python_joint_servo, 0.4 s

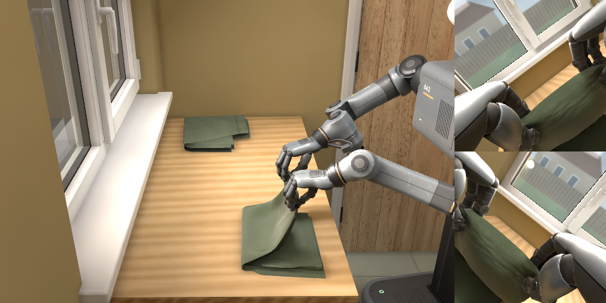R joints 51 25 -59 104 2 -83 75, 617 51 141, 36 6 -93, 93 1 36, 1, tips 16 39 122, 24 57 125, 6 57 126, -13 50 122. L joints 27 62 -32 116 38 -46 40, 643 194 146, 33 -18 -93, -89 28 -37, 2, tips 17 -33 124, 24 -53 126, 6 -51 126, -13 -47 121. Torso joints 593. Base. Camera 1008 1294 880, -15 -88 -45, -98 17 -2
right.servo_j([0.885, 0.430, -1.027, 1.815, 0.035, -1.443, 1.312])
right.gripper.move(0.001)
right.move_thumb(0.016, 0.039, 0.122)
right.move_index(0.024, 0.057, 0.125)
right.move_middle(0.006, 0.057, 0.126)
right.move_ring(-0.013, 0.050, 0.122)
left.servo_j([0.478, 1.081, -0.551, 2.029, 0.655, -0.794, 0.704])
left.gripper.move(0.002)
left.move_thumb(0.017, -0.033, 0.124)
left.move_index(0.024, -0.053, 0.126)
left.move_middle(0.006, -0.051, 0.126)
left.move_ring(-0.013, -0.047, 0.121)
torso.move(0.593)
base.move(0.000, 0.000, 0.000)

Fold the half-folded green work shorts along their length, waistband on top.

right.servo_j([0.808, 0.430, -1.106, 1.863, -0.107, -1.454, 1.385])
right.gripper.move(0.000)
right.move_thumb(0.022, 0.073, 0.104)
right.move_index(0.022, 0.036, 0.115)
right.move_middle(0.006, 0.043, 0.119)
right.move_ring(-0.013, 0.049, 0.121)
left.servo_j([0.296, 1.079, -0.505, 2.102, 0.498, -0.707, 0.751])
left.gripper.move(0.000)
left.move_thumb(0.022, -0.072, 0.105)
left.move_index(0.022, -0.027, 0.114)
left.move_middle(0.006, -0.037, 0.118)
